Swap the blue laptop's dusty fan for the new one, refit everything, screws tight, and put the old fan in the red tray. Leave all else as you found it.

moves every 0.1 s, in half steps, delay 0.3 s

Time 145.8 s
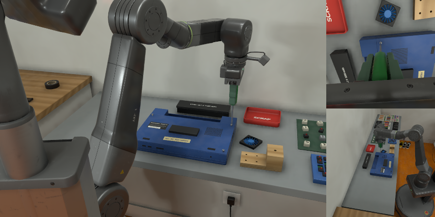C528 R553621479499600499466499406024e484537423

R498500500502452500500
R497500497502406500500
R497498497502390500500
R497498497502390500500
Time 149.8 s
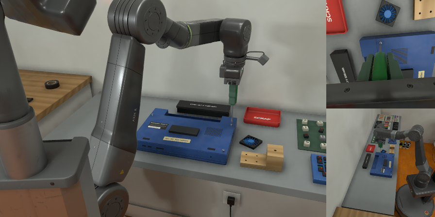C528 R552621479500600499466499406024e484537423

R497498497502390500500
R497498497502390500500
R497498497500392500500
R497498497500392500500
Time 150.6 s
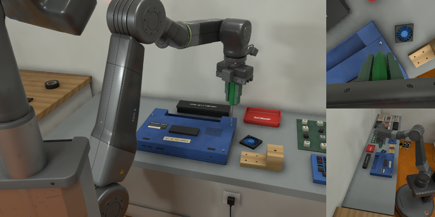C528 R552621479500600500575500433024e483536422

R498498500500390500500
R499498498500392500500
R499498498500392500500
R499498498500390500500
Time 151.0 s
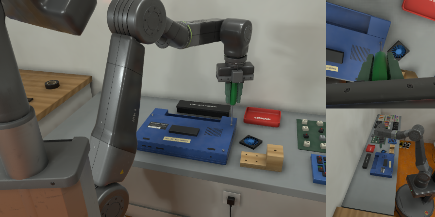C528 R552621479500600500599500512024e483537422

R499498498500390500500
R499496498500402500500
R499494498500464500500
R497490497500532500500
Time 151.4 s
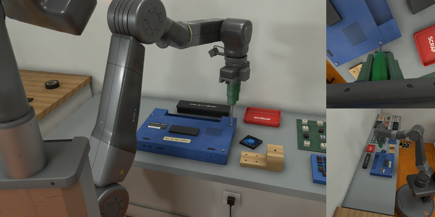C528 R552621479500600500558500582024e483537422

R496492499500580500500
R498494500500604500500
R498496500500614500500
R497498497500616500500
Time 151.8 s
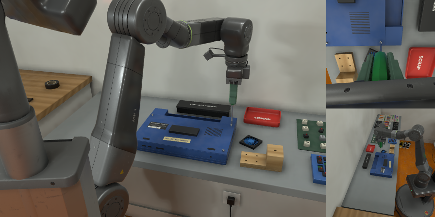C528 R552620479500600500533500595024e483536422

R497498497500616500500
R498498500500616500500
R498498500500616500500
R498498500500616500500
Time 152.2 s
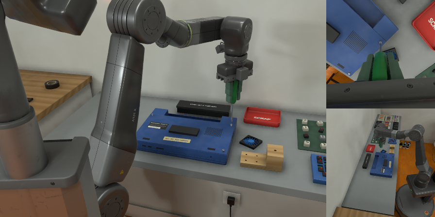C528 R552619479500600500592500539024e483536422

R498498500500616500500
R498498500500616500500
R498498500500618500500
R499498498500618500500
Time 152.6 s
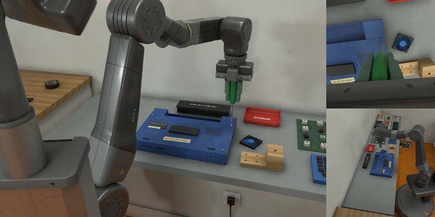C528 R552619479500600500593500462024e483536422

R499498498500616500500
R498500500500608500500
R498504500500568500500
R499510498
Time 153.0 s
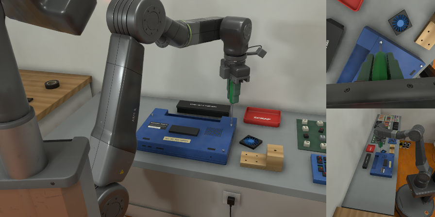C528 R552619479500600500517500402024e483536422

hold
R498504500
hold
hold
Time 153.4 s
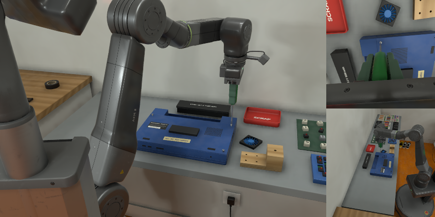C528 R552621479500600500466500406024e483537422

R498500500500458500500
R498500500502414500500
R496498499502400500500
R497498497500400500500
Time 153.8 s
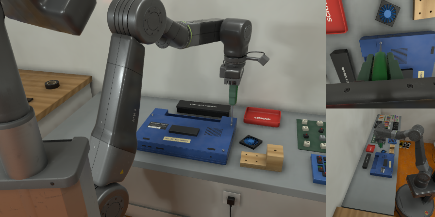C528 R552621479500600500466500406024e483537423

R499498498500400498500
R498498500500408500500
R498498500500448500500
R498496500500490500500
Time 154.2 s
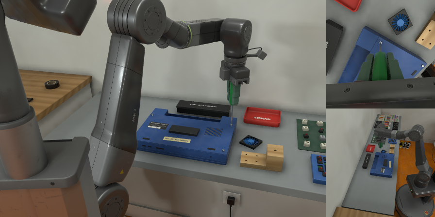C528 R552621479500600500526500403024e483537422

hold
hold
hold
hold
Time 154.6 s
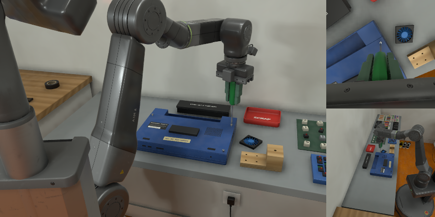C528 R552621479500600500570500428024e483537422

hold
R497498497
hold
R496498499
hold
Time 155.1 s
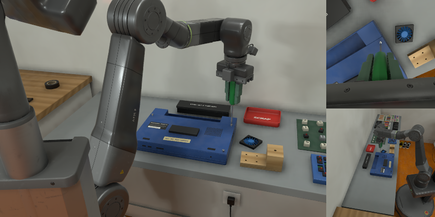C528 R552621479500600500569500428024e483537422

hold
R498488500500508500500
R499476496502516500500
R507470481502520500500
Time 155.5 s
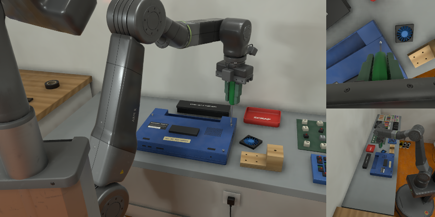C528 R552621479500600500569500428024e483536422

R516468465500524500500
R530482443500536500500
R541498423498550500500
R544504416498556500500
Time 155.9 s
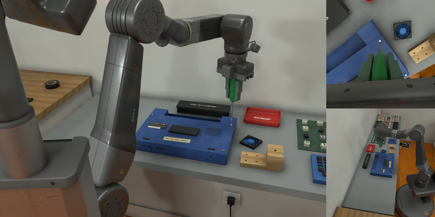C528 R553617477500600500561501421024e483536421

R544502416500556498500
R543502413500556498500
R542502415498554500500
R541504423498550500500
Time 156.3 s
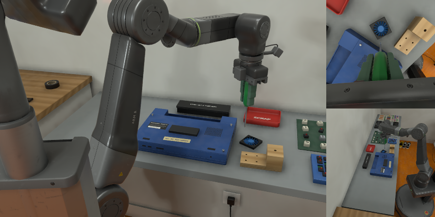C528 R562615463499600500531500405024e485535415

R536504433500546500500
R526502449500534500500
R516500467499522498500
R506498483499510498500
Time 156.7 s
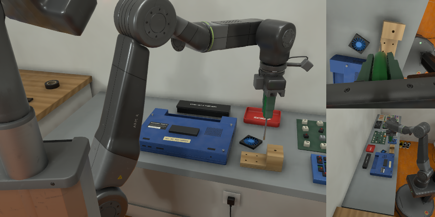C528 R572616444500600500490500401024e489535410

R499498496500502500500
hold
hold
R498498500
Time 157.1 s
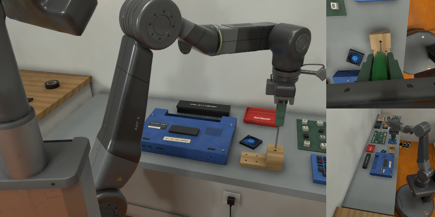C528 R576617437500600500471500404024e491535407

hold
R498502500
R500508500
R500512500
R498514500
R498510500
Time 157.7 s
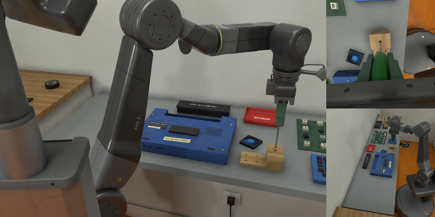C528 R576617436500600500471500404024e491535407

hold
hold
hold
R496516499
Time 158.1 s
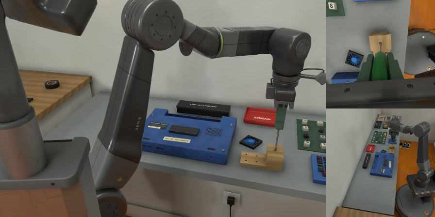C528 R576620436500600500471500404024e492535408

R496532499
R498540500
R498542500
R498534500
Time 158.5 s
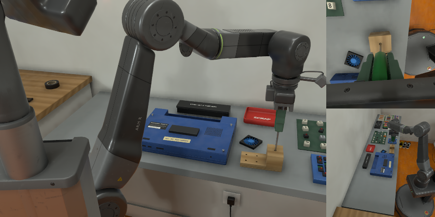C528 R576623436500600500471500404024e492536408

R498522500
hold
R498502500
hold
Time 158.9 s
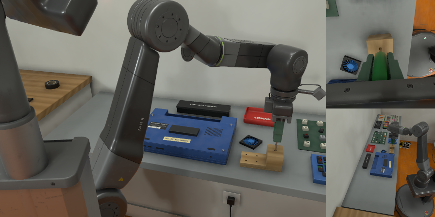C528 R576631436500600500471500404024e495537409

hold
R498498500500500500536
hold
hold
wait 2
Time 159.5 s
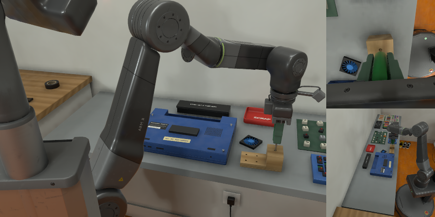C528 R576632436500600500471500404024e495537410

hold
R498490500
R498476500
R498452500
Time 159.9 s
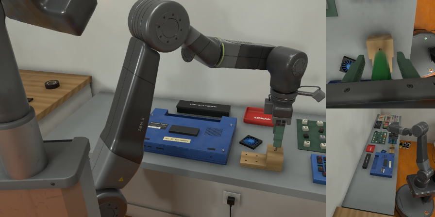C528 R576632436500600500471500404060e495537410

R498428500
R498412500
R496406501
R477434503499500496500
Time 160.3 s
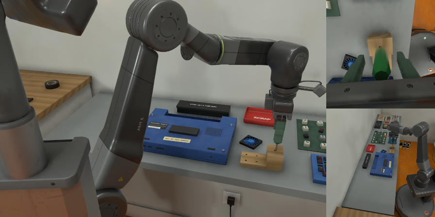C528 R576628436500600500471500404060e493536409

R447488506495498486500
R428530510494496482500
R423550513494496480500
R424558511494498480500
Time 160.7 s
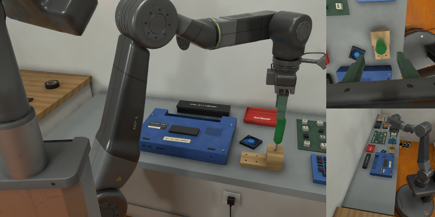C528 R575609437501600500471500404060e488533406

R424558511494498482500
R425556511496496483500
R425558511496496481500
R437562508495496485500
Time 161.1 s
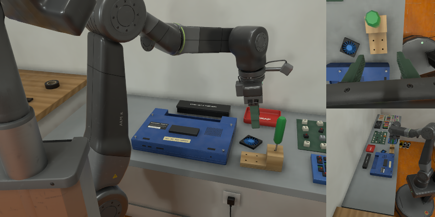C528 R558618439516599495473500404060e472528401

R457568506498498491500
R479564503499500496500
R492548500500500498500
R498528500
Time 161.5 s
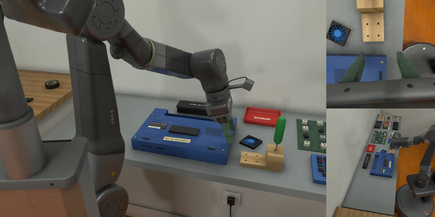C528 R543632441530595492476500403060e464527399

R500510500
hold
R498500500
hold
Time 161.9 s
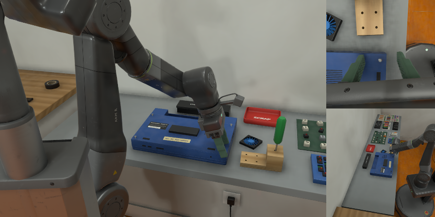C528 R540642441532595492476500403060e467528403

R498498500500500500460
R500498500500500500460
R500498500500500500460
R498500500500500500460
R498500500500500500470
hold
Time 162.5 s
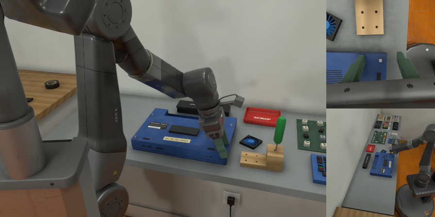C528 R540643442532595492476500403058e467528403

hold
hold
R499490498
R499476498
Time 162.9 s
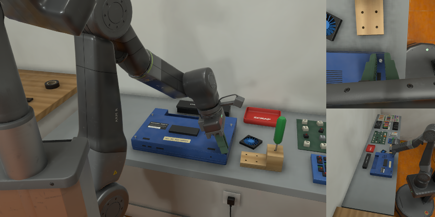C528 R540643442531595492476500403014e467528403

R507462497
R524450495
R550462489
R578496481
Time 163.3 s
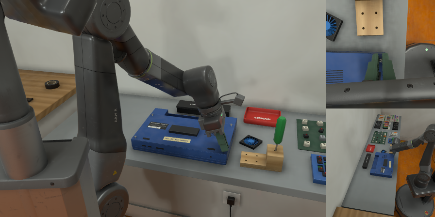C528 R540641441531595492476500403006e466527402

R591528478
R585544479
R559546485
R529542492
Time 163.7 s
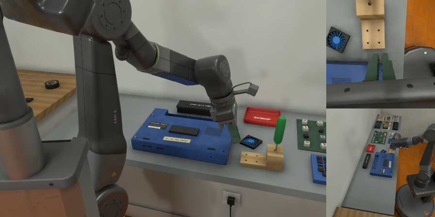C528 R551634439531595493476500403006e469528402

R507530497
R498514500
hold
hold
